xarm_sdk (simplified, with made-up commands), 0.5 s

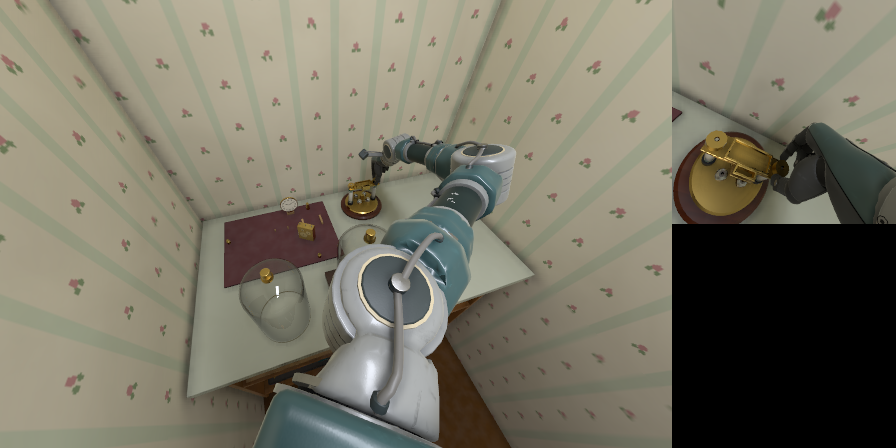R 140 -823 137, 0 1 -100, 43 -90 -1, 11, tips 16 30 124, 15 67 125, 7 45 69, -10 41 63, -21 40 56. Base. Head -73 49. Camera 72 -83 698, 20 -63 -75, -95 -30 0
arm.set_servo_cartesian([140.3, -822.7, 136.5, -179.4, -0.5, 25.6])
arm.set_gripper_position(98)
arm.move_thumb(16.0, 29.5, 124.4)
arm.move_index(15.0, 66.6, 125.3)
arm.move_middle(6.6, 44.6, 69.3)
arm.move_ring(-9.7, 40.7, 62.6)
arm.move_little(-21.0, 40.2, 56.2)
base.move(0.0, 0.0, 0.0)
head.move(-72.5, 48.7)

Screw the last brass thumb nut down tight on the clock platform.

arm.set_servo_cartesian([140.2, -822.6, 136.4, -179.3, -0.5, 25.6])
arm.set_gripper_position(28)
arm.move_thumb(-0.4, 35.7, 124.6)
arm.move_index(31.2, 60.1, 125.5)
arm.move_middle(6.5, 44.5, 68.4)
arm.move_ring(-9.7, 40.7, 62.8)
arm.move_little(-21.4, 40.3, 55.4)
